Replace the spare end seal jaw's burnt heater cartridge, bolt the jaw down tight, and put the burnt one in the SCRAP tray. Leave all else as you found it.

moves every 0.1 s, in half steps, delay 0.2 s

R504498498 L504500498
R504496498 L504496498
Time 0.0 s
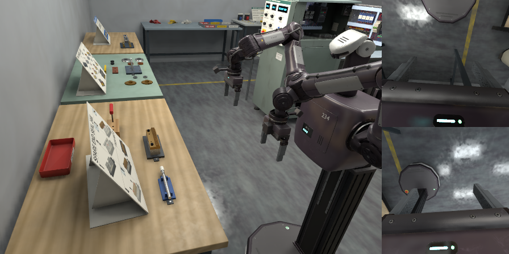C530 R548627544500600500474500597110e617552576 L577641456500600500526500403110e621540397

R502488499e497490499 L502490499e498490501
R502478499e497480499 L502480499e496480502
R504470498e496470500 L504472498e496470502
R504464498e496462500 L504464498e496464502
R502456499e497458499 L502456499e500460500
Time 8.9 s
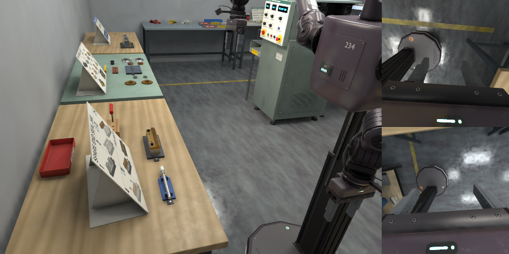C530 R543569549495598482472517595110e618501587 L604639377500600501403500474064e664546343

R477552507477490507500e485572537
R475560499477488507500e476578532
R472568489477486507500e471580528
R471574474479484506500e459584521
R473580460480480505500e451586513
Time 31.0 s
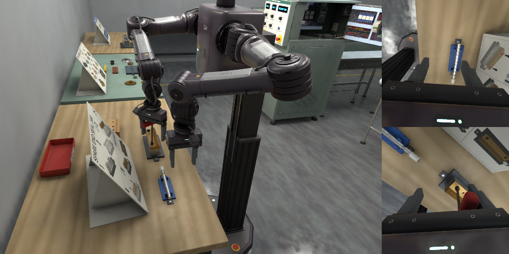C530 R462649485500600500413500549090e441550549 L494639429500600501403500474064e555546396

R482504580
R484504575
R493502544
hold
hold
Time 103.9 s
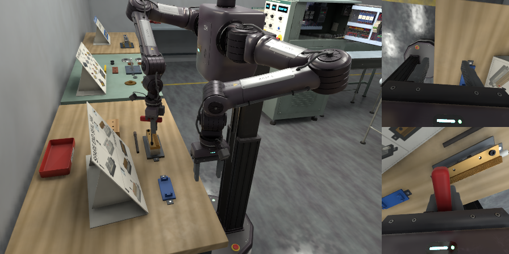C530 R461648497501600500509500600017e442530550 L514641415500600500403500474064e583545408

hold
hold
hold
R500506500499528498500
R501502497499556498500
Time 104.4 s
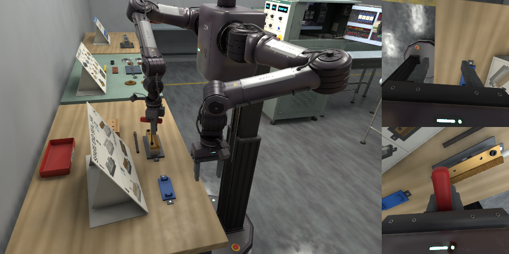C530 R461649497500600500509500600017e442530550 L514641415500600500403500474064e582545408

R498502496500564500500
R498502496500566500500
R499502498498566501500
R497502499498566501500
R497502499499566498500
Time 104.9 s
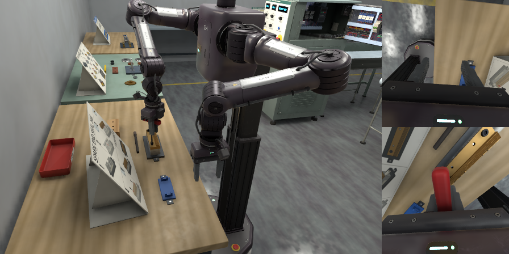C530 R460649496500600501557499582017e440536552 L514641415500600500404500474064e582545408

R497502499499564498500
R497504499500556500500
R498504501500550500500
R498504501500546500500
R498502501500542500500
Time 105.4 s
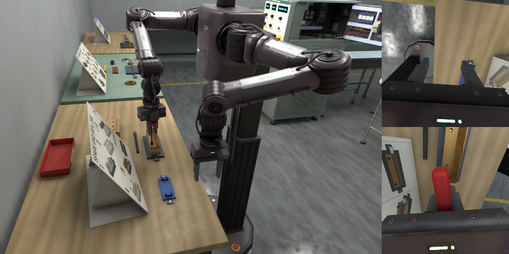C530 R459650495501600500593499538017e438542555 L514641415500600500403500474064e583545408

R501500502500526500500
hold
hold
R502500504499500498500
hold
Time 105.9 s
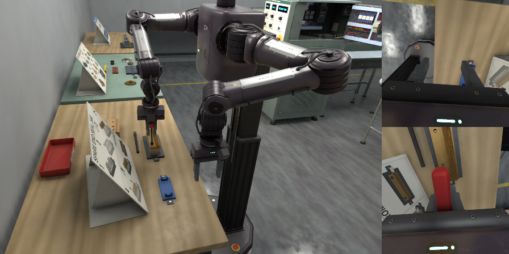C530 R458650494500600500599500514017e438544556 L514641415500600500403500474064e583545408

hold
R504502503500500500540
R504502503500500500540
R504502503500500500540
R504502503499500498540
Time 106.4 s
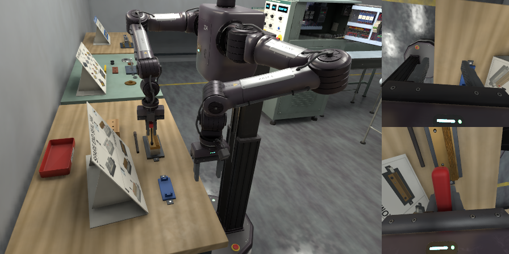C530 R458650495500600500599500513017e438544556 L514641415500600500403500474064e583545408

R501498502500500500540
R499498503500500500540
R501498502500500500533
hold
hold
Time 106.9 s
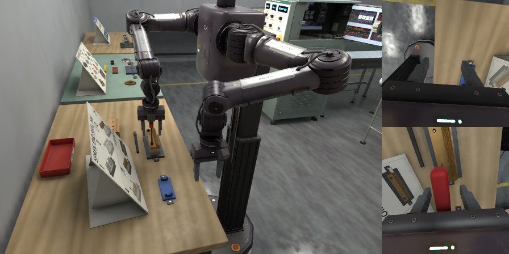C530 R458650495501600500599499513057e438545556 L514641415500600500403500474064e583545408

hold
hold
hold
R503498505
R512496523
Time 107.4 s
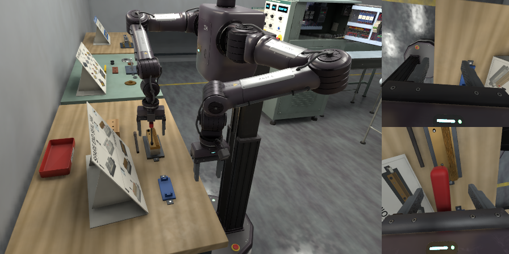C530 R458650495501600500599499513090e438545556 L514641415500600500403500474064e583545408

R521494546e493486526
R525492555e494488528
R529492553500498500500
R535496543500496500500
R543498532500492500500
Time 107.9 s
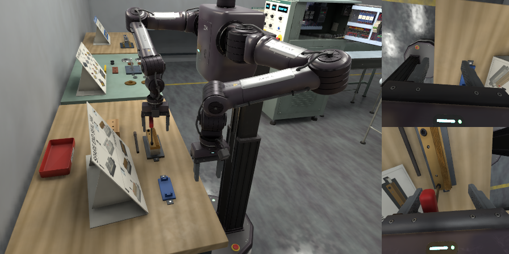C530 R464649505500600500599500514090e436542563 L514641415500600500403500474064e583545408

R560500513501488502500
R571500489500486500500
R556500461500486500500
R529500441500486500500
R488498436500486500500
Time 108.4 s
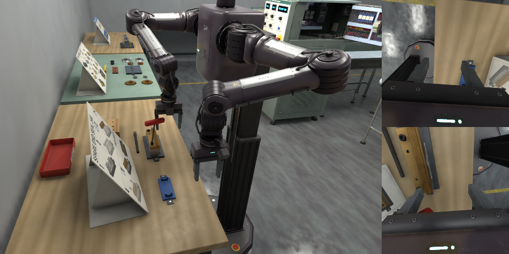C530 R478649504500600500597500525090e438545555 L514641415500600500403500474064e583545408

R453498450500486500500
R430500481500486500500
R424500518500484500500
R437498554500484500500
R464498576498486501500
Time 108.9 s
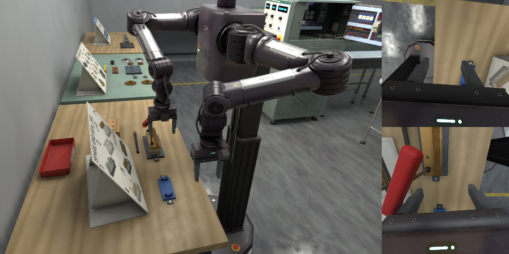C530 R466649495500600501592500538090e439542553 L514641415500600500403500474064e582545408

R504500581498486501500
R540500572500486500500
R564500539500486500500
R572500506500486500500
R561500470502486499500
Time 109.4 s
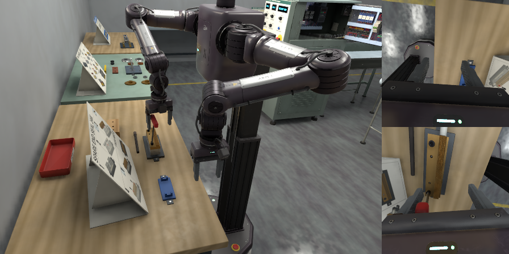C530 R469649513500600500586500551090e436540565 L514640415500600500404500474064e583545408

R536500442500486500500e518504433
R498498434500486500500
R462500443500486500500
R435500472500486500500
R422498505500484500500
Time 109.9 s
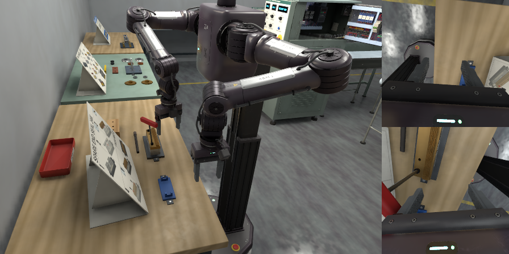C530 R473649499500600501578500562090e440541552 L514641414500600500404500474064e582545408

R431498541498484501500
R452498569498486501500
R491500580500486500500
R526500574500486500500
R555498548500486500500
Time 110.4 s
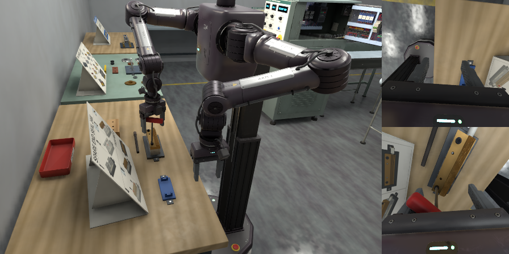C530 R459649510500600500568500573090e436536565 L514640415500600500403500474064e582545408

R572498518500486500500
R564500477500486500500
R543500447500486500500
R507500434500486500500
R471500436500486500500
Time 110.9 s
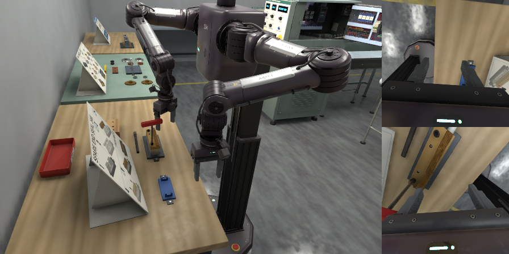C530 R474649510500600500558500582090e438538559 L514641415500600500404500474064e582545408

R442500460500486500500
R423498489500484500500
R425498529498484501500
R443500560498486501500
R478500576500486500500e489478559
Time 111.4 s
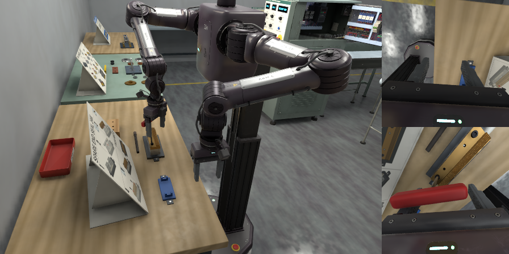C530 R458649503500600501545500589090e438535559 L514641415500600500403500474064e582545408

R514498578500486500500e494480550
R546498557500486500500e498490523
R567500527500486500500
R567500487500486500500
R550500453500486500500
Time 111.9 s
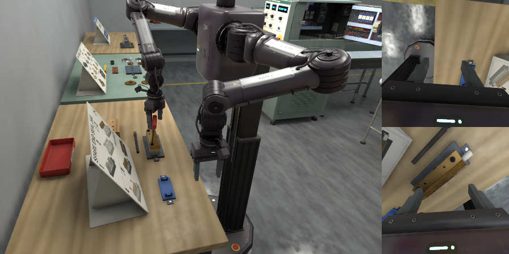C530 R463650519500600500532500595090e437532568 L514640415500600500404500474064e583545408

R516500434500486500500
R483500430500486500500
R448500450500486500500
R426498477500486500500
R427498510500486500500
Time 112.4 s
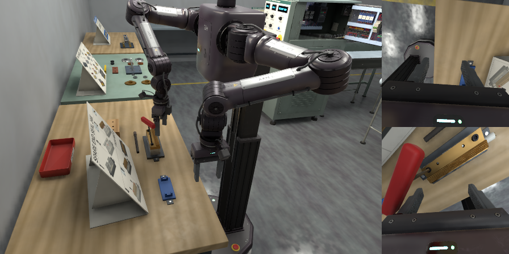C530 R464650503500600501519499598090e439533555 L514641414500600500403500474064e582545408

R439498535498488501500
R462498539498492501500
R484500530500494500500
R516502496
R542502463
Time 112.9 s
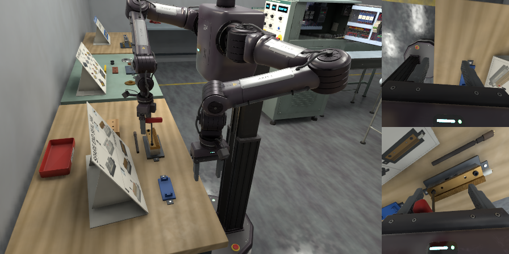C530 R450650509500600500509500600090e438530562 L514640415500600500403500474064e583545408

R554502446
R550502448
R532500471
R511500495
hold
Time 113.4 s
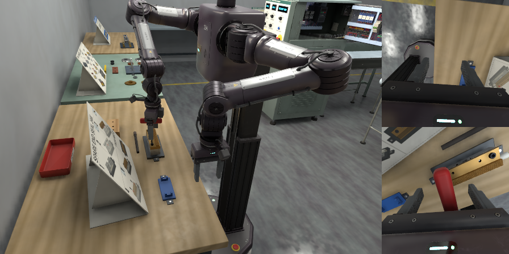C530 R461651497500600501509499600090e441534551 L514641414500600500404500474064e583545408

hold
R501498502
hold
R502498499
R502498499
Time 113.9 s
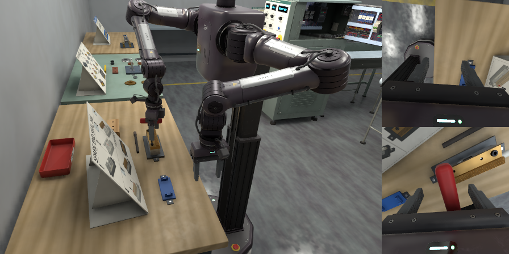C530 R461651497500600500509500600090e441534551 L514641415500600500403500474064e582545408

hold
hold
R500498504500482500460
R501498506500468500460
R503500505500476500460
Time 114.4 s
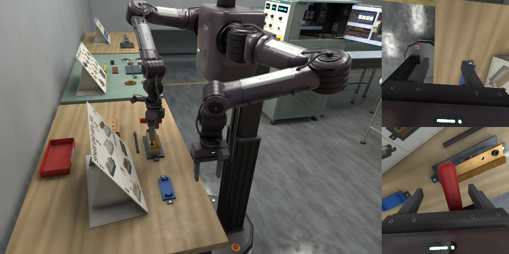C530 R461650497500600501503499600090e441533550 L514641415500600500403500474064e582545408

R502500504
R499498503498500501460
R501498502498500501460
R502500504500500500460
R502500504500500500460
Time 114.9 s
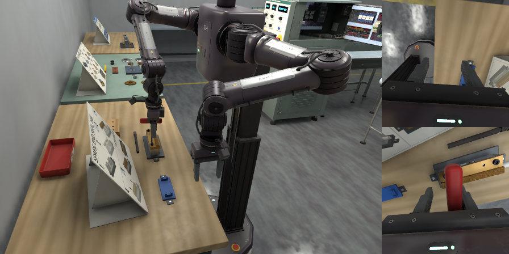C530 R461650497499600500493500600050e441532550 L514641415500600500404500474064e582545408

R501498502500500500460
R501498502500500500460
hold
hold
hold
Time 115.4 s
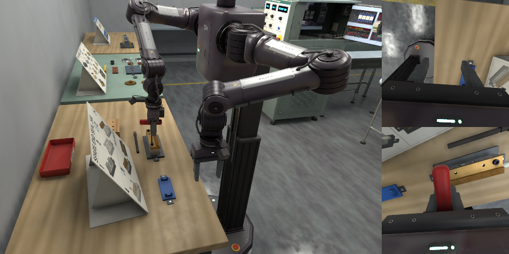C530 R461650497500600500493500600018e441532550 L514641415500600500403500474064e582545408

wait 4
R504500503500508500500
R504500498500548500500
R502500495500590500500
R501500493499608498500
R499500494497610499500
R499500494497610499500
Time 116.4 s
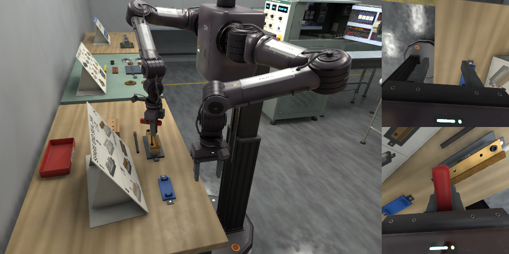C530 R460650496499600501538499592017e440538552 L514641415500600500403500474064e582545408

R497500495497610499500
R497500495499610498500
R496500497497612499500
R496500497497614499500e496532515
R497500499497616499500
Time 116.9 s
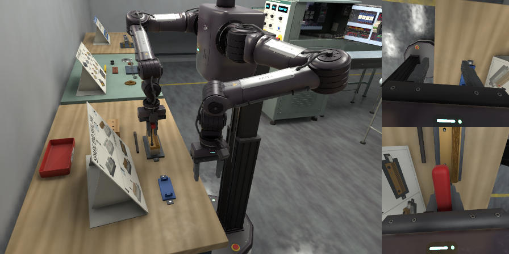C530 R458651494500600501599500513018e438548556 L514641415500600500403500474064e583545408

R497500499498618501500
R496500502500618500500e500528513
R497500504498618501500e499506507
R498500505498614501500
R503500505500574500500
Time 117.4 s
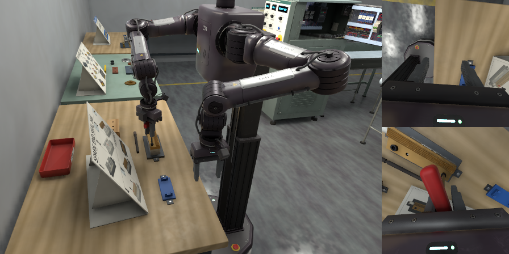C530 R456651494500600501562500421024e438553560 L514640415500600500404500474064e583545408

R505500502500532500500
hold
hold
R504500503500552500500e500490496
R501500506500590500500
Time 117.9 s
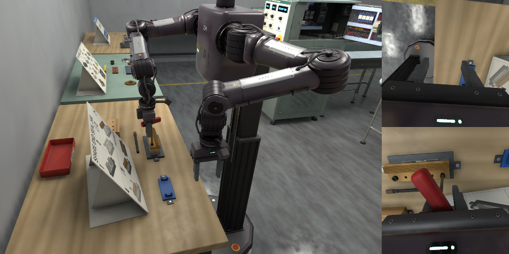C530 R455651495500600500528500404027e438555561 L514641415500600500404500474064e583545408

R503500505500602500500e500506504
R503500505500606500500e499500503
R503500505500608500500e499502503
R502500504500602500500e499500503
R503498501500570500500
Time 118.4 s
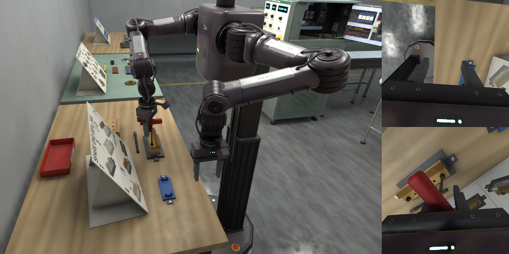C530 R454651497501600500459500409032e437554563 L514641415500600500403500474064e583545408

hold
R503498496500522500500
hold
hold
R501498497500534500500
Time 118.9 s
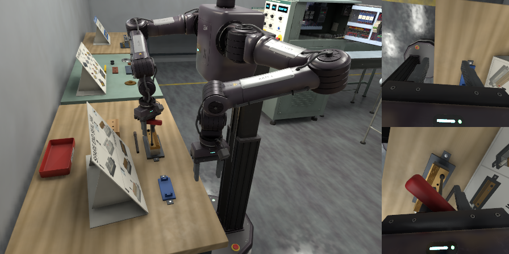C530 R454651498501600500433500426034e437553563 L514641415500600500404500474064e583546408

R502498499500548500500
R501498497500542500500
hold
hold
R501500497498478501500
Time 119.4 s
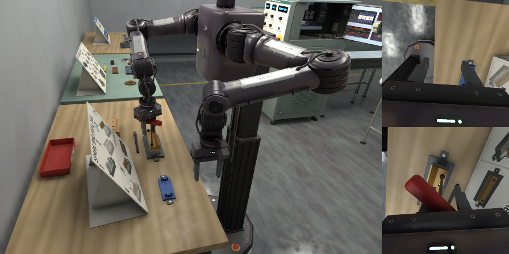C530 R455651498501600500424500435035e437555564 L514640415500600500403500474064e583546408

R501500497498432501500e500476487
R500502500501408502500
R497502499498410501500
R496502500498444501500
hold
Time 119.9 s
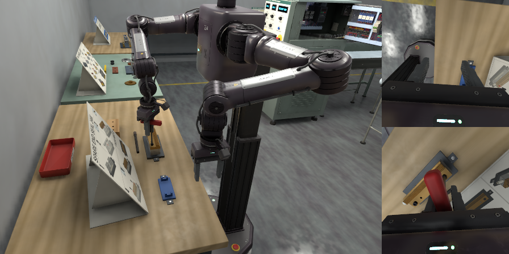C530 R455651498501600500476500403018e437549562 L515641415500600500403500474064e583546408

hold
hold
R500480500499500503500
R498460501499502503500
R483458520498514501500
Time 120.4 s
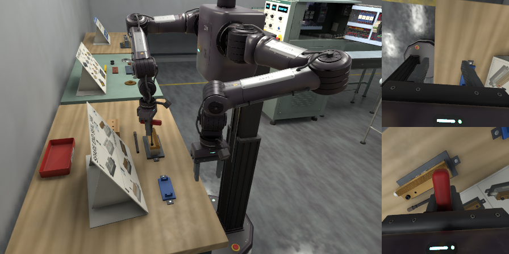C530 R455649498501600500483500401017e437548561 L514641415500600500403500474064e583546408

R461470546499530498500
R436486570499544498500
R418498586498554501500e495494592
R412504593497558499500e499496597
R413504590497558499500e507498590
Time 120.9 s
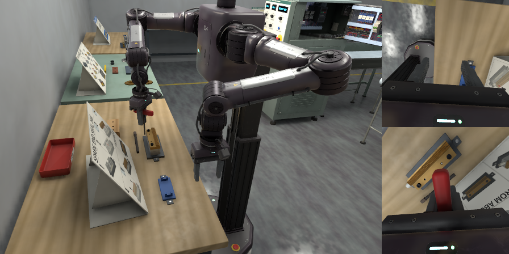C530 R442643511500600499452499412017e435544579 L514640415500600500404500474064e583545408

R414504588500558500500
R415502589500558500500
R415504589499558498500
R415506589499554498500
R417514589499542498500
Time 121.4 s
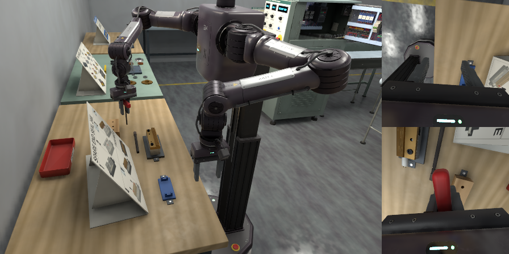C530 R417645536501600497413499452017e439545602 L514641415500600500404500474064e583545408

R424524580500530500500
R442528563e503506505
R463522538498504501500
R483510520
hold
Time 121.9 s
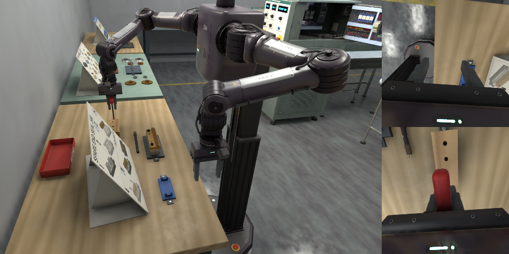C530 R399651555501600496403500474017e441547608 L514640415500600500404500474064e583545408

hold
hold
hold
hold
hold
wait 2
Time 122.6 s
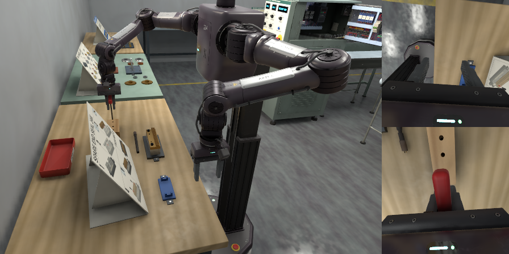C530 R398651556501600496403500474017e441548608 L514641415500600500403500474064e583545408

hold
R502508499501500502500
R503514496
R504514498
R503510501
R503510501
R503510501
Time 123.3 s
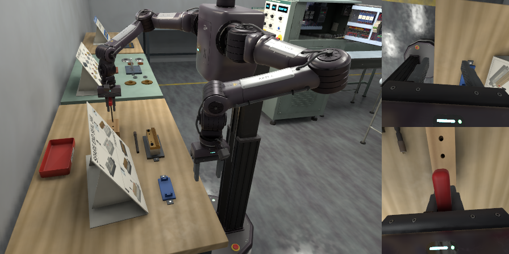C530 R399654555500600497403499474017e441549607 L514641415500600500404500474064e583545408

hold
hold
hold
R503516501
R503532501
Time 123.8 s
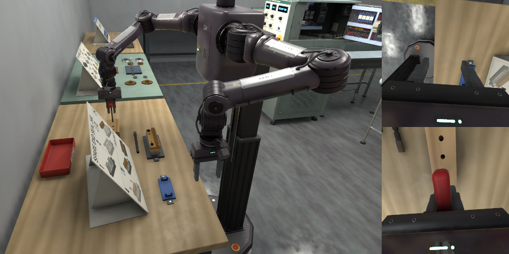C530 R399656555500600496403499474017e441550607 L514641415500600500403500474064e583545408

R503534501
R503528501
R500518500
R503508501500500500525
hold
